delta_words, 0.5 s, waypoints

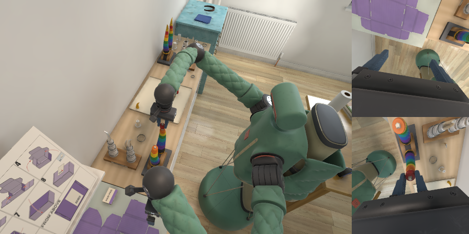R 13 787 595, 0 100 0, -96 0 28, 25. L 7 753 213, 0 100 0, 23 0 97, 110. Base. Camera 1102, 8 77 63, 100 -10 0

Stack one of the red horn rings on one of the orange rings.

R right 2 down 20 near 2 tipaway 0 close 25 L right 0 tipaway 0 B500501500
